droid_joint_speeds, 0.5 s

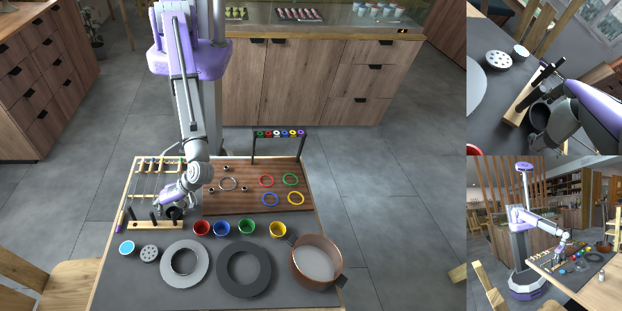R joints -24 71 211 -36 -83 112, 681 164 32, 0 0 -100, 18 -98 0, 70, tips 15 5 122, 23 90 123, 6 90 123, -9 31 78, -19 32 70. Torso joints 697. Base. Camera 1129 448 841, -68 -11 -72, -19 98 3

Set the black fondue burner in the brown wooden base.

[0.00, 0.00, 0.000, 0.00, 0.00, 0.00, 0.36, 0.000, 0.012, 0.000, 0.000, -0.011, -0.001, 0.000, -0.010, 0.000, 0.000, 0.000, 0.000, 0.000, 0.000, 0.000, 0.000, 0.000, 0.000, 0.000]
